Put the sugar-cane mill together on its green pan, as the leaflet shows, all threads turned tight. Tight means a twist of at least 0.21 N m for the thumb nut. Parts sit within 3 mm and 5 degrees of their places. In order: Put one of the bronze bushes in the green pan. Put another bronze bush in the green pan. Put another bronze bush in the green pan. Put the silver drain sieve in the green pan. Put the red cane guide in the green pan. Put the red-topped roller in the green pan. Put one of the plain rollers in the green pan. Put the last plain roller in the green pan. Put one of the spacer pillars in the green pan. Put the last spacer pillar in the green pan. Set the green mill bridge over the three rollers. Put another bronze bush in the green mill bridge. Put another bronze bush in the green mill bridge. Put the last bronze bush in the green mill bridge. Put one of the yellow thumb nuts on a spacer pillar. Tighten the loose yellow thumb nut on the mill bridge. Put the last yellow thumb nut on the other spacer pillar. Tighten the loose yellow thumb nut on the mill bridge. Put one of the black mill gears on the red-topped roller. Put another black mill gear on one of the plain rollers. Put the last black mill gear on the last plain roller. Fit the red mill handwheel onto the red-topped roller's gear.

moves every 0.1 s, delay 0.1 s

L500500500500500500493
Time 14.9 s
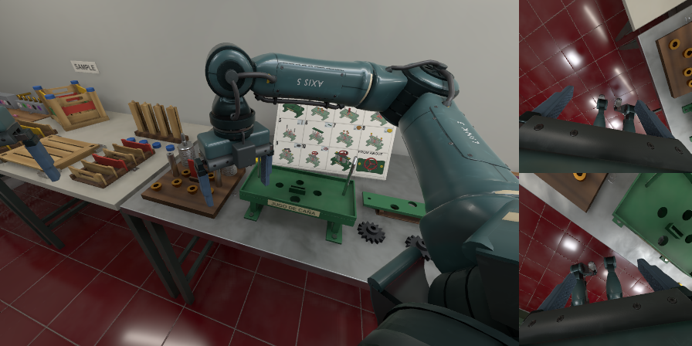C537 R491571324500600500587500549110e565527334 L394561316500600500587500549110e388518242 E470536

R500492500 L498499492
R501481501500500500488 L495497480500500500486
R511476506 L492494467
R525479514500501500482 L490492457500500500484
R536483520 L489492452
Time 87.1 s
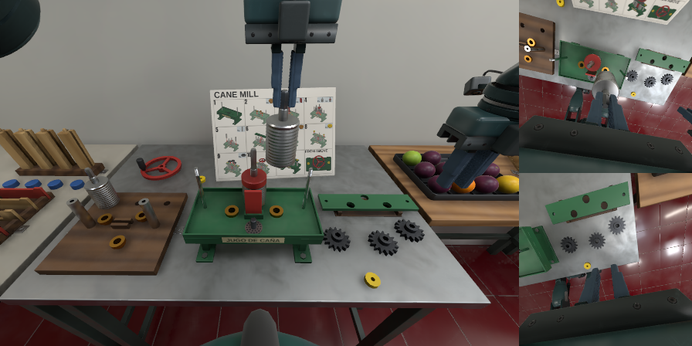C538 R586562316500600500600500499021e630534262 L514536328500600500600500500012e448499295 E500538

L503550498e492517511
L501540499500501500500e494514509
L500527500e497509506
L499514499
L499506500
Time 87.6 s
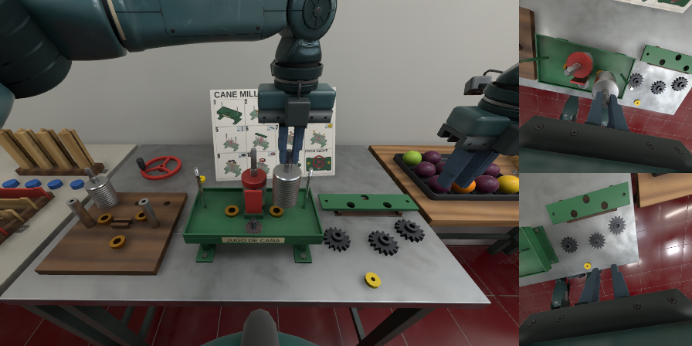C538 R586562316500600500600500499021e631534262 L516559327500600500600500499012e445506300 E500538

L500500500
hold
hold
hold
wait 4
L494499500500499500500
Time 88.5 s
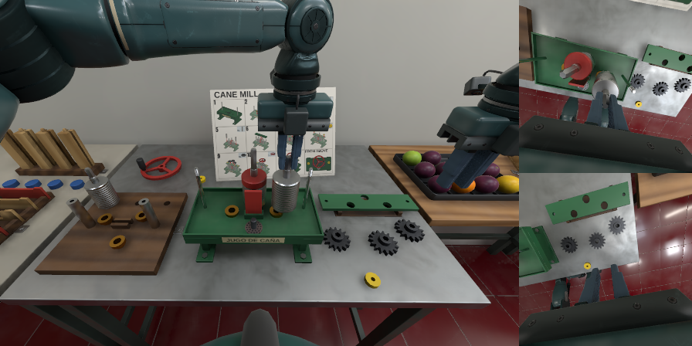C538 R586562316500600500600500499021e631534262 L516560327500600500600500499012e445506300 E500538

L489500501
L489500502
hold
L499498500
hold
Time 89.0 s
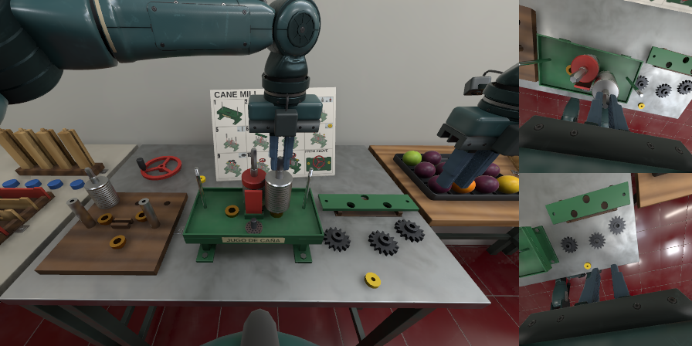C539 R586562316500600500600500499021e631534262 L512561328500600500600500500012e442507300 E500538

hold
L500499499
L500501499
L499502499
L499502500
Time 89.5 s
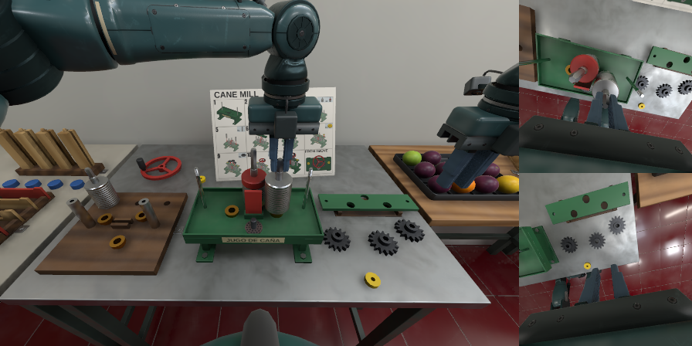C538 R586562316500600500600500499021e631534262 L512562328500600500600500500012e441507300 E500538

L500503500
L500505500
L500505499
L500504499
L500501500
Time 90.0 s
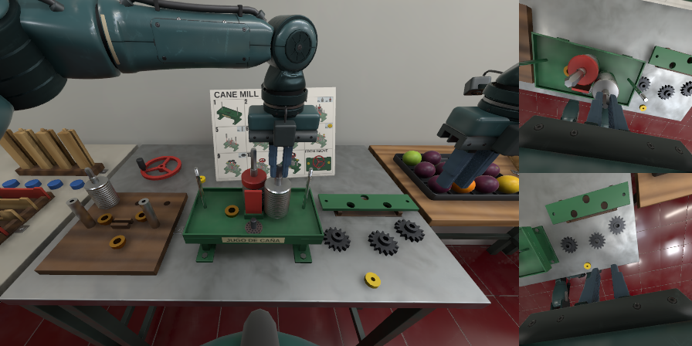C538 R586562316500600500600500499021e631534262 L512566328500600500600500500012e441509301 E500538

L500499500
hold
hold
L500501500500500500510
L500501500500500500509
hold
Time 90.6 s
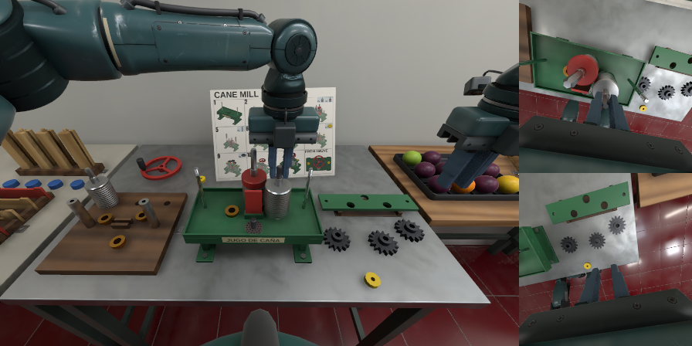C538 R586562316500600500600500499021e631534262 L512566328500600500600500500021e441509302 E500538

hold
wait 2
L500487500
L499474500e502487493
L497469500
L492471501
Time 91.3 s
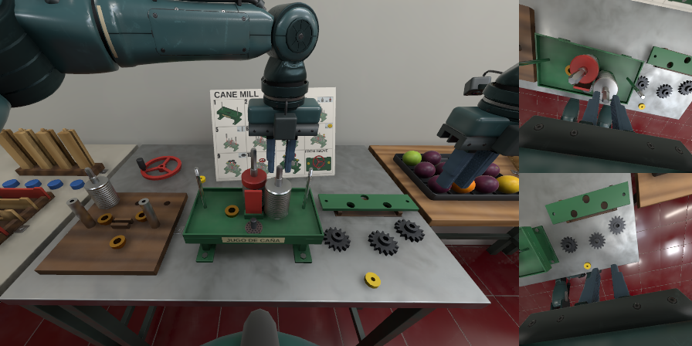C538 R586562316500600500600500499021e631534262 L512559328500600500600500500021e441505299 E500538

L475480505
L457489509500500500503
L448497511e459501493
L447501511e459503491
L448504510e460506491
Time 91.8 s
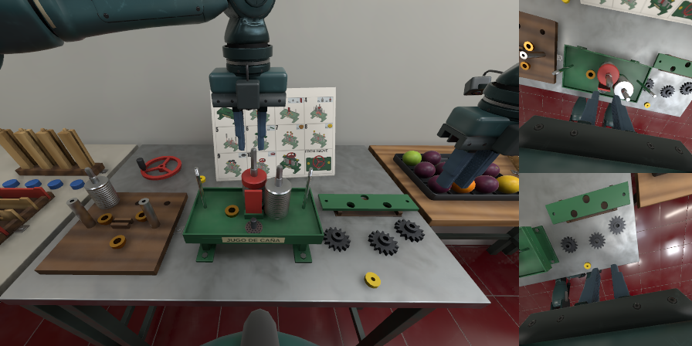C538 R586562316500600500600500499021e631534262 L496551331500600500600500500024e429504297 E500538

L448507510e462509490
L448511510e463512489
L448513511500500501503e466513488
L448513511e468513487
L448513510e470514487
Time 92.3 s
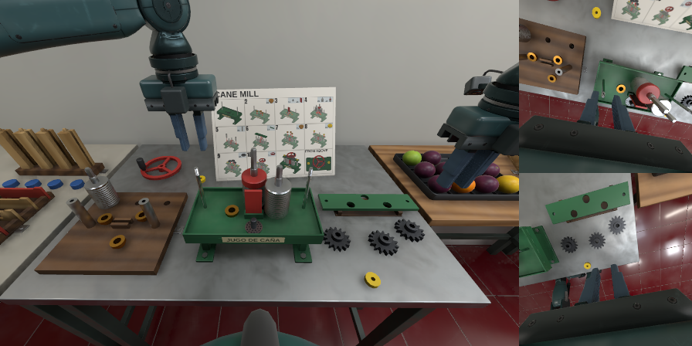C538 R586562316500600500600500499021e631534262 L464556337500600500600500500027e404511289 E500538

L449513510e472514486
L449514510e475513486
L449513511e478513486
L448513511500500500503e480513486
L448513511e483513488
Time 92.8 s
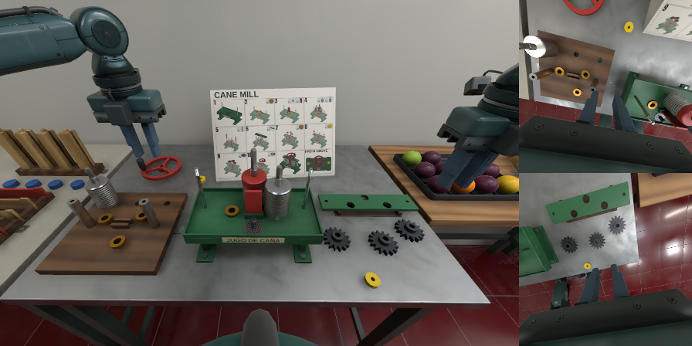C538 R586562316500600500600500499021e631534262 L436564343500600500600500500027e391518282 E500538

L449513510e485512489
L449513510e488511491
L449513511e490510491
L448514511e493509495
L450513510500500501503
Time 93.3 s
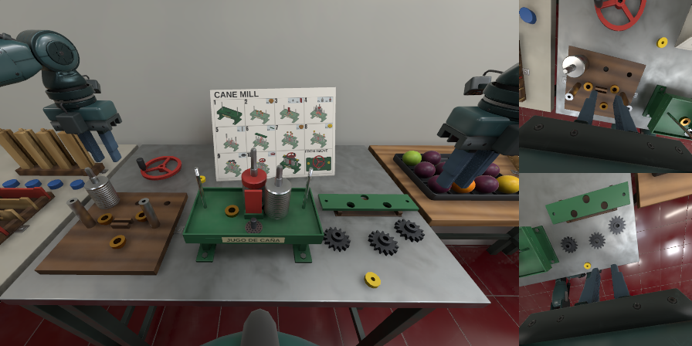C538 R586562316500600500600500499021e631534262 L408571349500600500600500500030e385524277 E500538

L461510507
L473507505
L484503504
L492502502
L497500501
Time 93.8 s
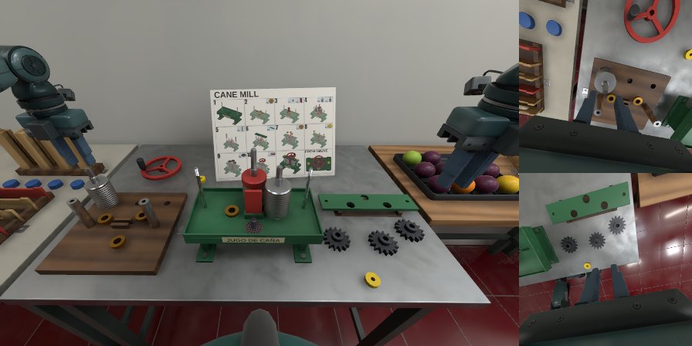C538 R586562316500600500600500499021e631534262 L392575352500600499600500499033e384527278 E500538

hold
hold
hold
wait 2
L501513501501499500500
L503524502501498500500
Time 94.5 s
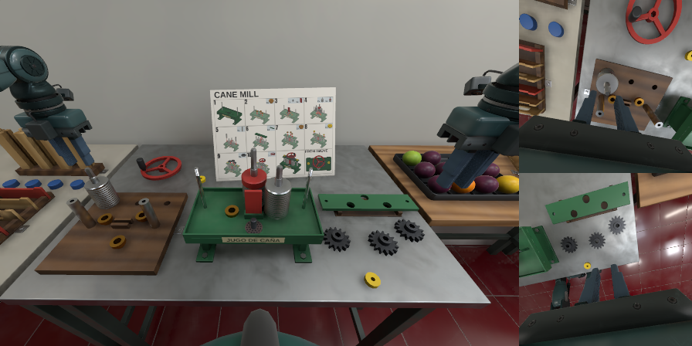C538 R586562316500600500600500499021e631534262 L391575352500600500600500500033e384527278 E500538

L502523502
L501515501
L500509500
L500505500
hold
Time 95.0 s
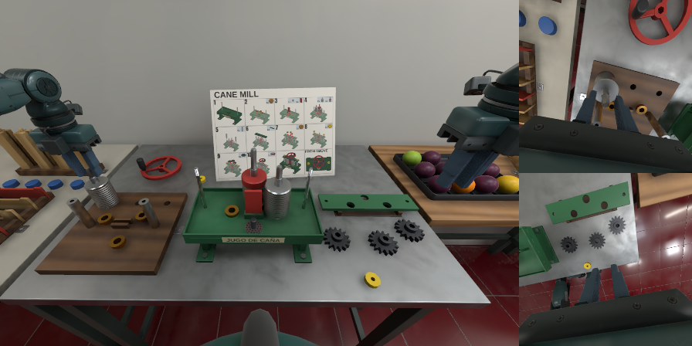C538 R586562316500600500600500499021e631534262 L392585353500600500600500501033e383531278 E500538

hold
L500500500500500500467
hold
hold
hold
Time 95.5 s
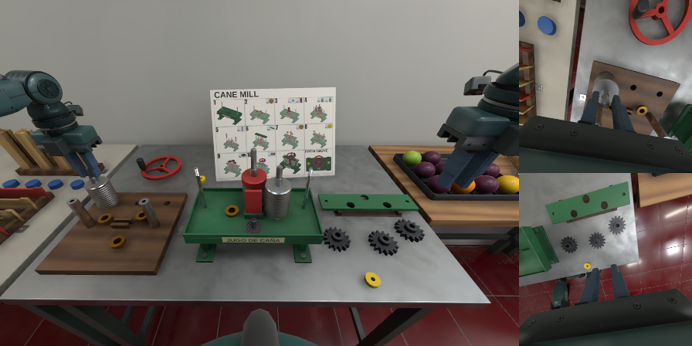C538 R586562316500600500600500499021e631534262 L392585353500600501600500501019e383531278 E500538

hold
hold
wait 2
L500491500
L500481499e502490500
L504472499
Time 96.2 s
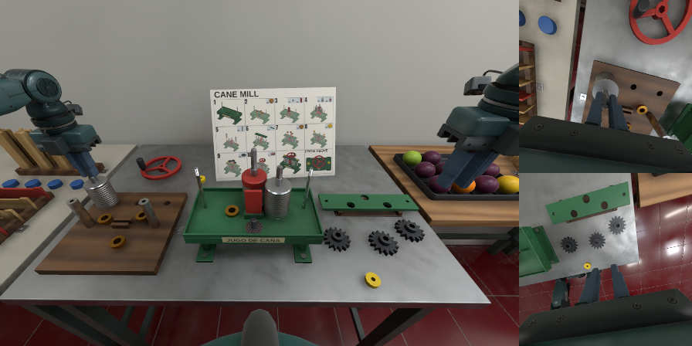C539 R586562316500600500600500499021e631534262 L392584352500600500600500501012e383531277 E500538

L510469498500500500500
L524467494
L537467490
L544468488
L543470488e506485500
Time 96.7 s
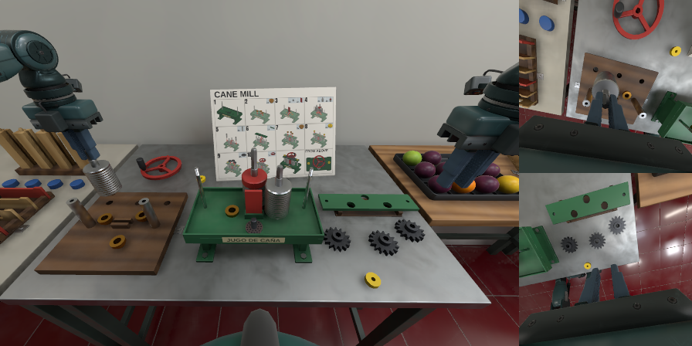C538 R586562316500600500600500499021e631534262 L406567349500600500600500501012e385523277 E500538

L543470488e508483502
L543471488500501500500e510483503
L543470488e512484505
L542470488e514484506
L543470488e515483506
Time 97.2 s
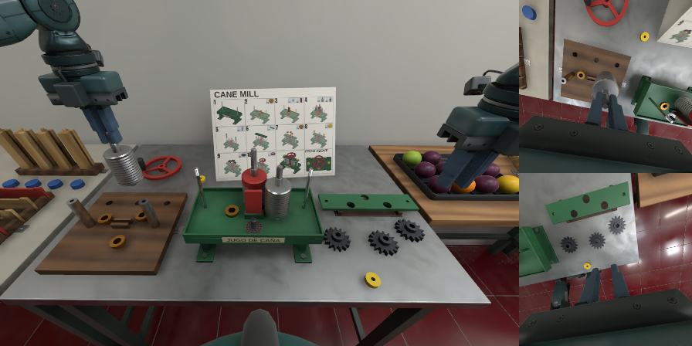C539 R586562316500600500600500499021e631534262 L427553343499600500600501500012e389516279 E500538

L543471488e518482507
L543470488e520482507
L542470488e522481507
L543470488e524481506
L543472488e526481506
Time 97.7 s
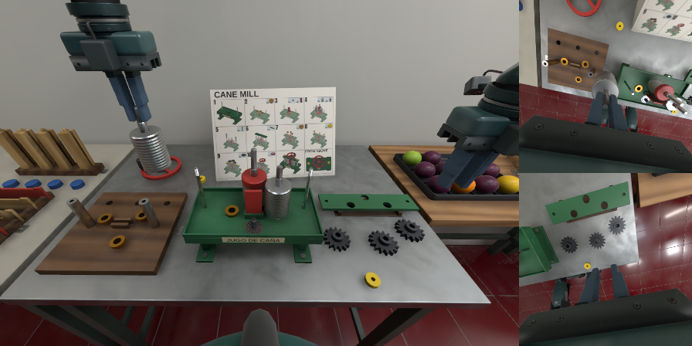C538 R586562316500600500600500499021e631534262 L453537336500600500600500501012e403505284 E500538

L544478487500501499500e526483506
L546484487e527485506
L547494487e527489507
L545504487e525493508
L533521490e514501508
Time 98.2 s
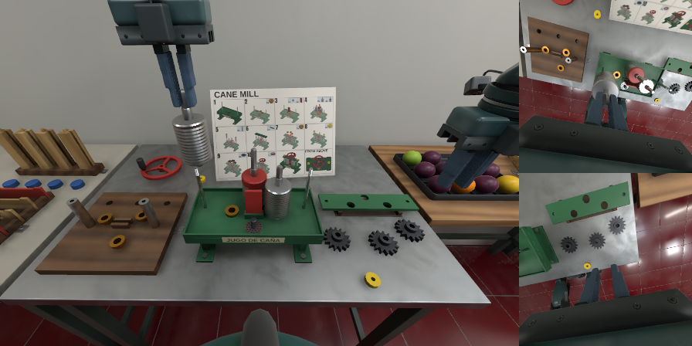C538 R586562316500600500600500499021e630534262 L477532329500600500600500500012e417498288 E500538

L518536495e503509509
L506546498e495515509
L501547500e492517508
L499537500e494513506
L499525499500500501500
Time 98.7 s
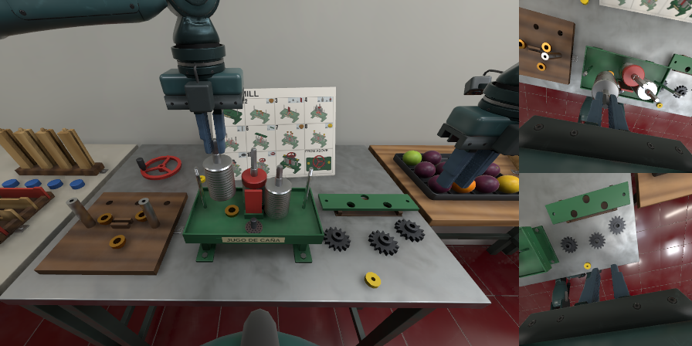C539 R586562316500600500600500499021e631534262 L482555327500600500600500500012e415505292 E500538

L500513499
L500506500
L500501500
hold
hold
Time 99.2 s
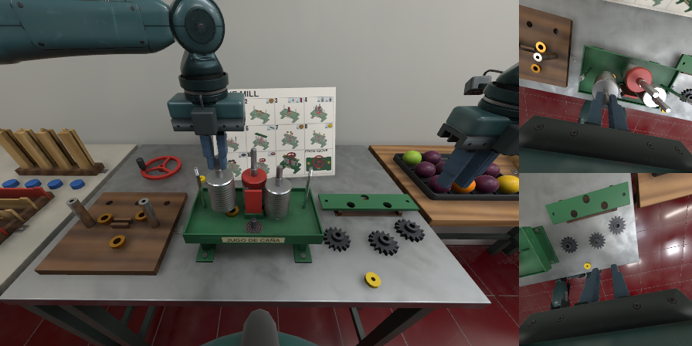C538 R586562316500600500600500499021e631534262 L482560327500600500600500500012e415506293 E500538

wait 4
L506499501
L511500503
L510499502
L505498501
hold
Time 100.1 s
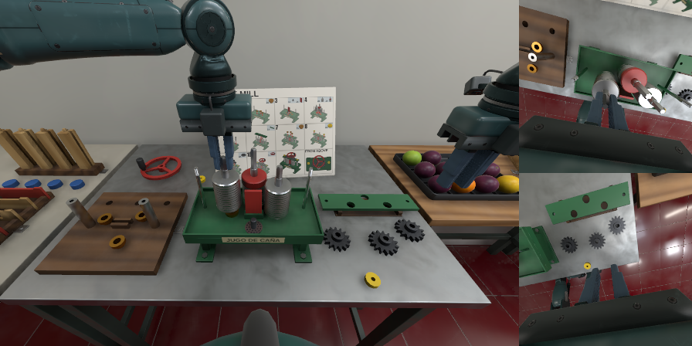C539 R586562316500600500600500499021e630534262 L486561328500600500600500500012e418507295 E500538

hold
hold
L501498499
L501499499
hold
hold
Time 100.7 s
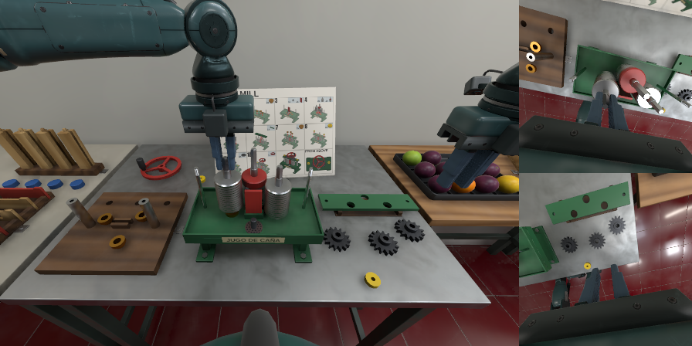C538 R586562316500600500600500499021e631534262 L486561328500600500600500500012e418507295 E500538

hold
L500500500
L500503500
L500505500
L500505500
L500505500
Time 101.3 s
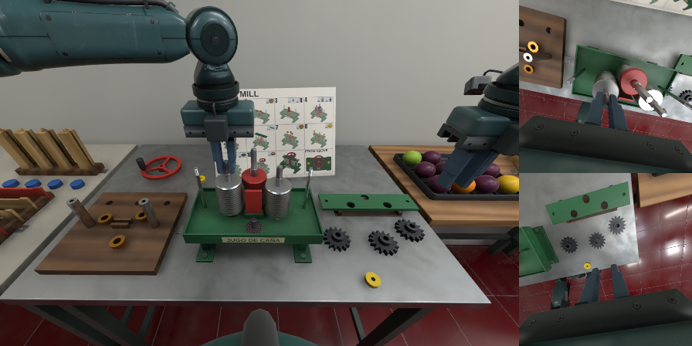C538 R586562316500600500600500499021e631534262 L486564328500600500600500500012e418508295 E500538

L500504500
hold
L500499499
hold
hold
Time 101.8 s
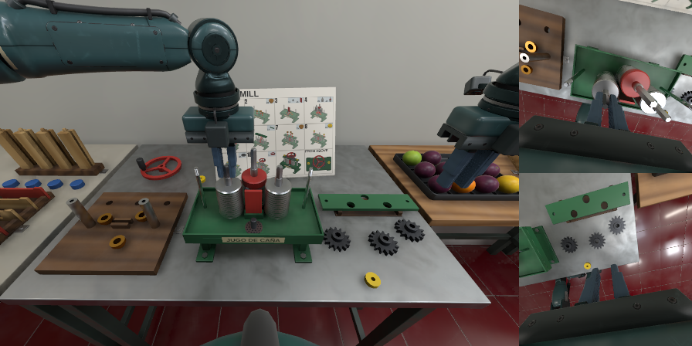C538 R586562316500600500600500499021e631534262 L486566328500600500600500500012e418509296 E500538

L500500500500500500510
L500500500500500500509
hold
hold
hold
hold
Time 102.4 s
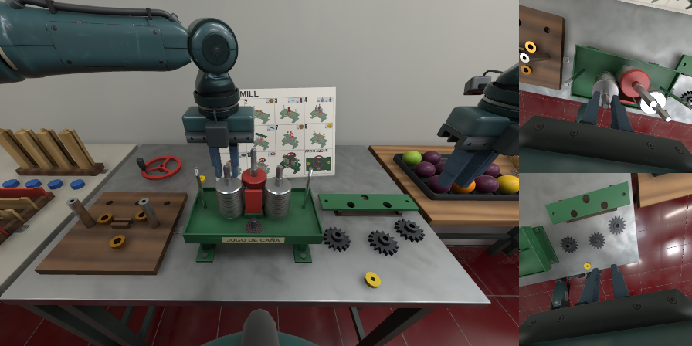C538 R586562316500600500600500499021e631534262 L486566328500600501600500500021e418509296 E500538

L500487500
L500475500e502489494
L496473500e500488493
L489480500500500500504e494493493
L473491502e480500491
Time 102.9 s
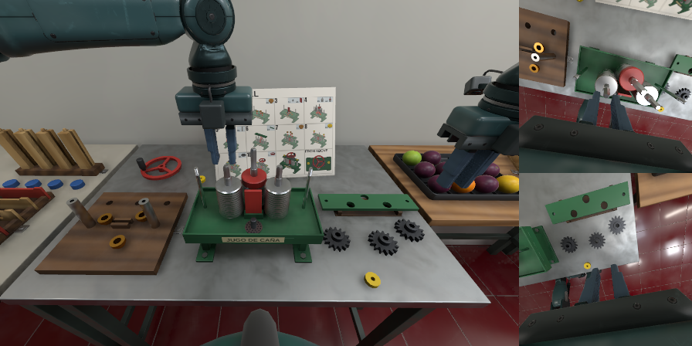C538 R586562316500600500600500499021e630534262 L485557328500600501600500500021e418506294 E500538

L457502504499500500508e467507487
L450508504e463511485
L451511504500500500503e464514484
L454517503e467516484
L457523503e471517485
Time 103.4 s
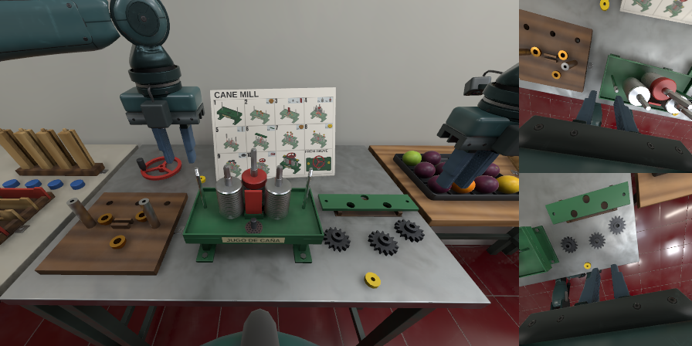C538 R586562316500600500600500499021e631534262 L462559330500600500600500500032e402509287 E500538

L461529503e474519486
L464534503500500500505e477520487
L465536503
L467535502
L474529501
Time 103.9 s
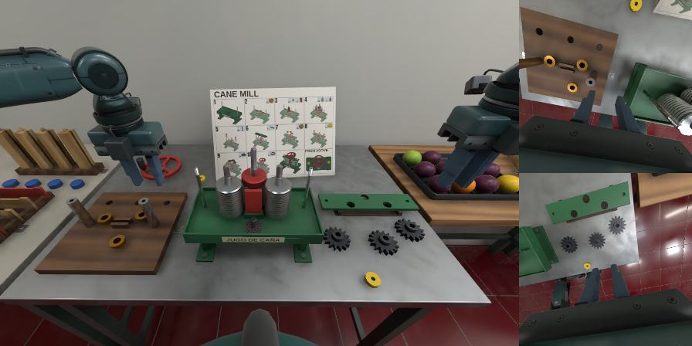C538 R586561316500600500600500499021e631534262 L441576332501600500600499500037e388520279 E500538

L482520501
L489511501
L494506501
hold
hold
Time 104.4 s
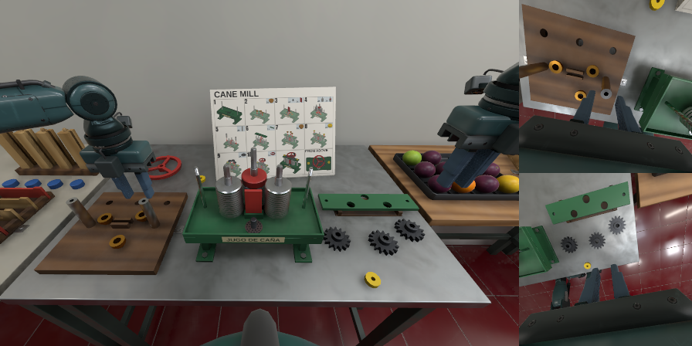C538 R586561316500600500600500499021e631534262 L434584332501600500600499499037e383525276 E500538

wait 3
L500500500
L500501500
L500509500
L500517500
L501520500
L501519500e501503503
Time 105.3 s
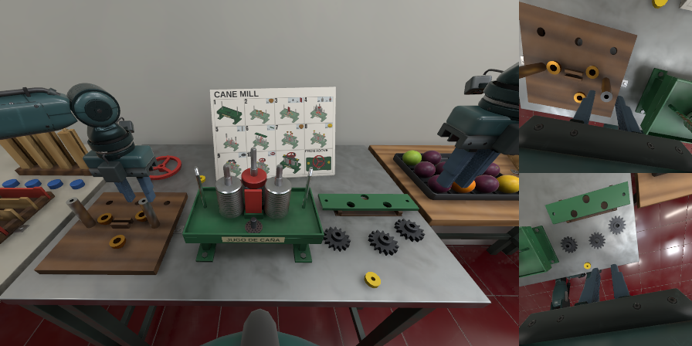C538 R586561316500600500600500499021e631534262 L434589332500600500600500500037e383528277 E500538

L501515500500501501500
L500510500
L500507500500500500500
L500504500
hold
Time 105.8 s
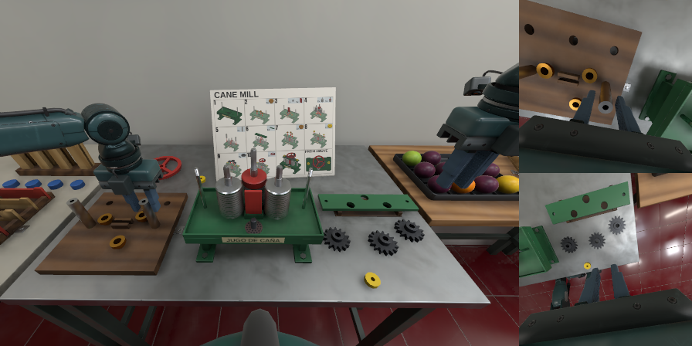C538 R586562316500600500600500499021e631534262 L434596332500600500600500499037e384529278 E500538

hold
L500500500500500500463
hold
hold
hold
hold
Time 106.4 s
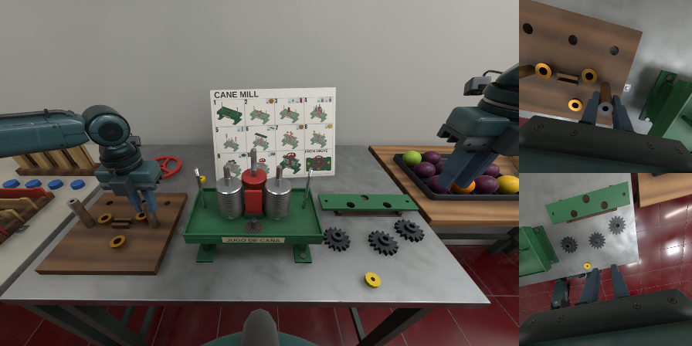C538 R586562316500600500600500499021e631534262 L434596332500600500600500499022e384529278 E500538

hold
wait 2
L500487500
L500474500
L503468500
L507467500
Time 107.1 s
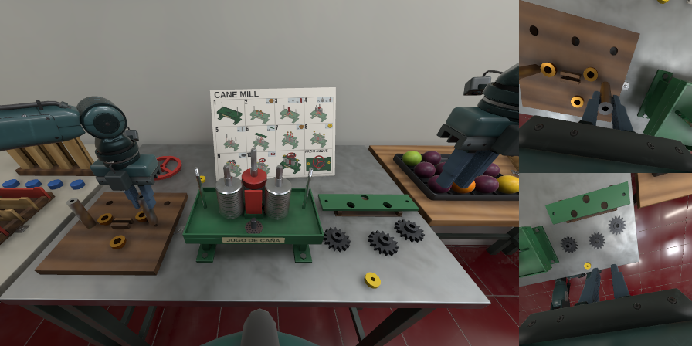C538 R586562316500600500600500499021e631534262 L434589332500600500600500499022e384526277 E500538

L517462500e510482505
L526457500e516477509
L530454500e520476511
L530454500e521477511
L530455500e522477510
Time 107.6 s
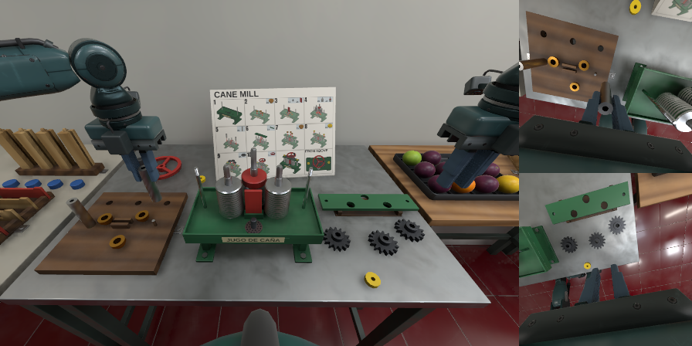C538 R586562316500600500600500499021e630534262 L444569332500600500600500499022e390517280 E500538

L531456500e525477510
L533459500e528478510
L537464500e531480511
L543473500e534482512
L549480500e538484513
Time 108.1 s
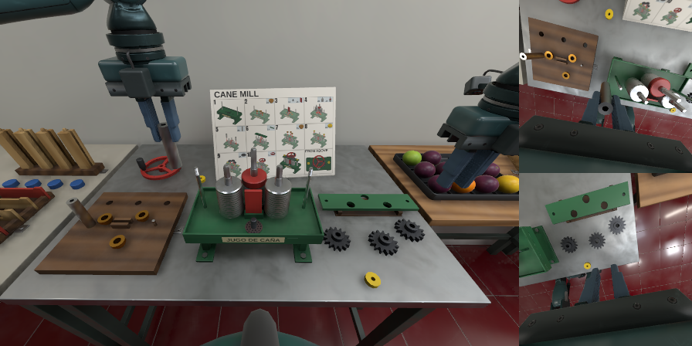C538 R586562316500600500600500499021e631534262 L464545332499600500600501499022e408503287 E500538

L552483499e541486512
L552485499e543489511
L552489500e545492510
L553493500e547494508
L554498500e548497507
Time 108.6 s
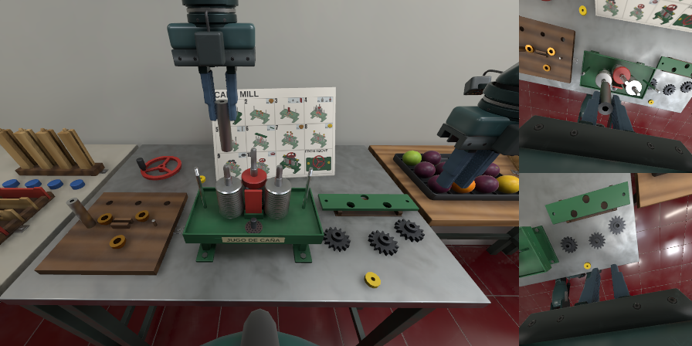C538 R586562316500600500600500499021e631534262 L490537332499600500600501499022e428498293 E500538

L554503499e548501505
L552511499e546506505
L548516500e543510504
L535518500e530510503
L520518500e515508502
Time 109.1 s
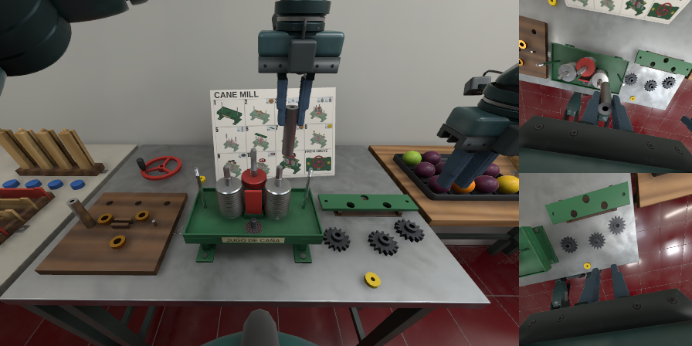C538 R586562316500600500600500499021e631534262 L518541331499600500600501499022e454500296 E500538

L508513500
L502508500
L500504500
hold
hold
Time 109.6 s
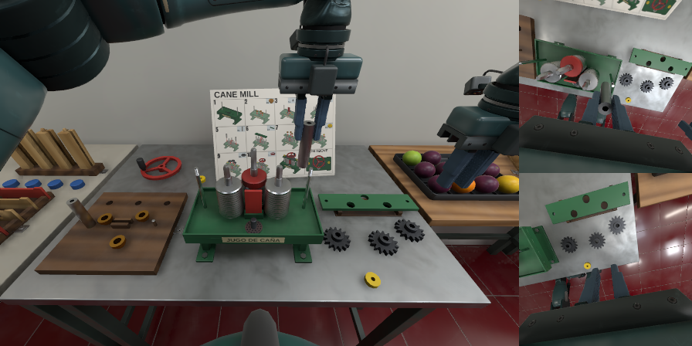C538 R586562316500600500600500499021e631534262 L524547331500600500600500499022e458503297 E500538

hold
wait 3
L509501500
L517503500
L514505500
L505506500
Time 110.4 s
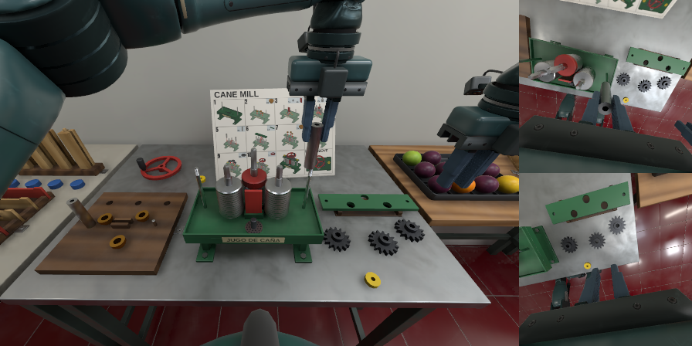C538 R586562316500600500600500499021e630534262 L528548331499600500600501499022e463504297 E500538

L500506500
L499506500
L500504500
hold
hold
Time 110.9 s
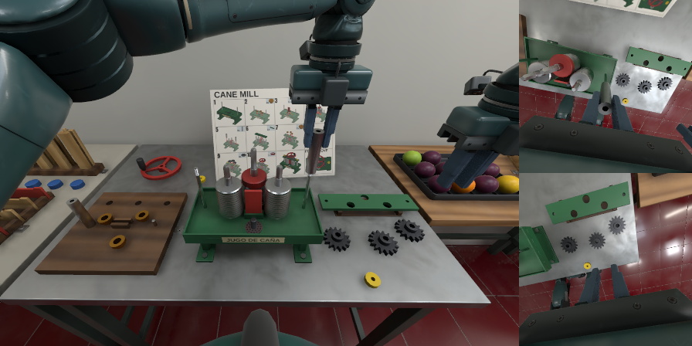C538 R586562316500600500600500499021e631534262 L529551331500600500600500499022e462505297 E500538

L500506500
L500514500
L500521500
L500525500e496506504
L500526500
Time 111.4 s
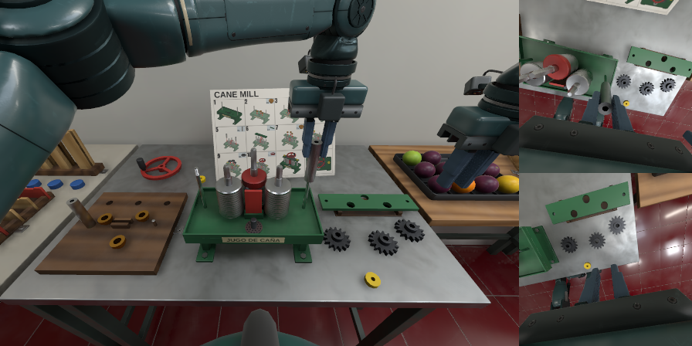C538 R586562316500600500600500499021e631534262 L529558331500600500600500499022e461507299 E500538

L500526500
L499527500
L500526500
L500526500
L500525500e500508504
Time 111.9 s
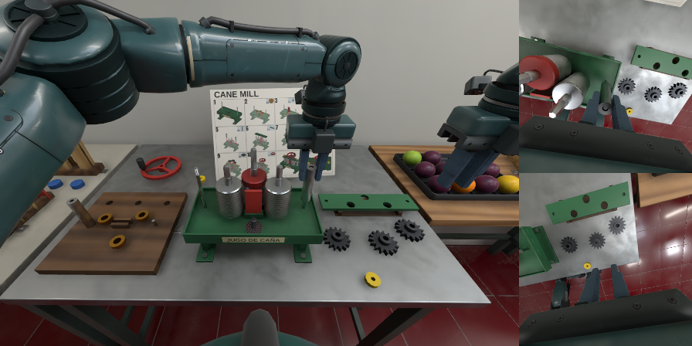C538 R586562316500600500600500499021e631534262 L529574331500600500600500499022e459514302 E500538

L500518500
L500509500
hold
L500501500
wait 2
L500501500500500500510
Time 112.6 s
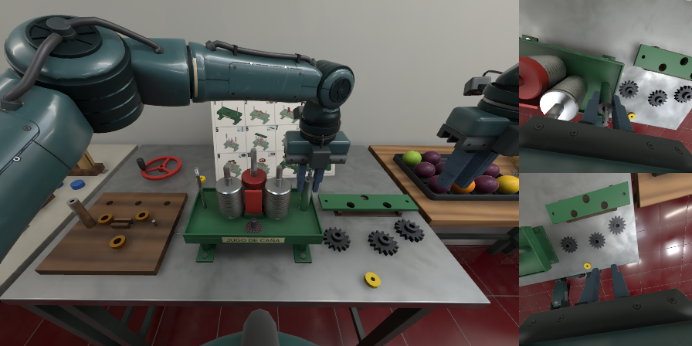C538 R586562316500600500600500499021e631534262 L529579332500600500600500499022e459515303 E500538

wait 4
L500500500
hold
hold
L500485500
L500470500
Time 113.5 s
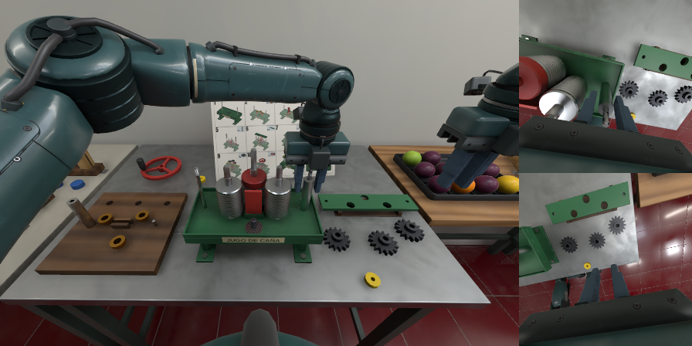C538 R586562316500600500600500499021e631534262 L529579331500600500600500499032e459515303 E500538

L500463500
L500465500e503485492
L497468500e501485492
L491471500
L475475500
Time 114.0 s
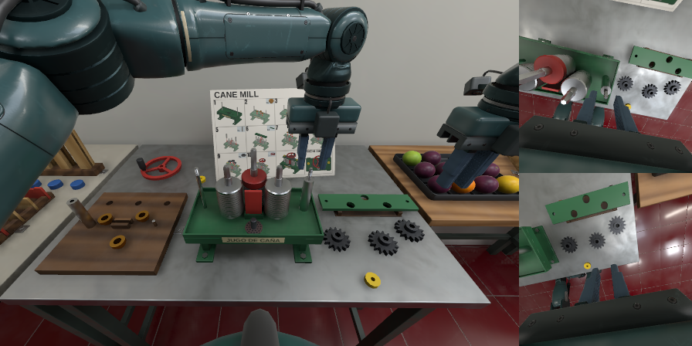C538 R586562316500600500600500499021e630534262 L528560331500600500600500499032e459507299 E500538

L460479500
L451485501e454489496
L449492501e453492495
L449497501e453496494
L448499500e453500492
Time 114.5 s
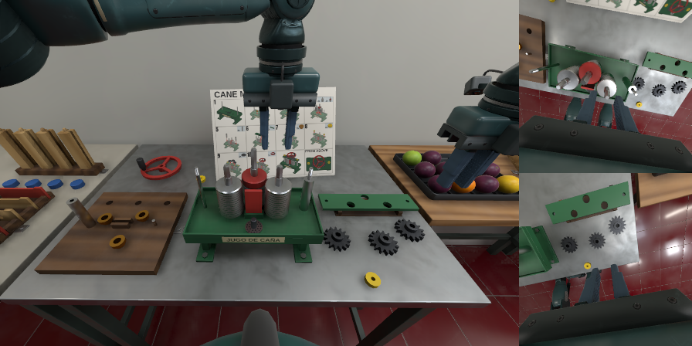C538 R586562316500600500600500499021e631534262 L505552332500600500600500499032e435502297 E500538

L448502500e455503491
L449504501500500500503e457505489
L450508501e458507488
L450512500e460510487
L450515500e462513486
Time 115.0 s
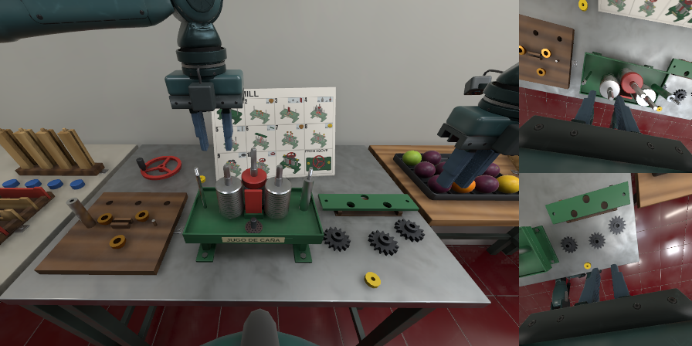C538 R586562316500600500600500499021e631534262 L479553332501600501600499499035e415504292 E500538

L450516500e464515484
L451517500e466515483
L451517501e468516482
L451518501e470516481
L451518500
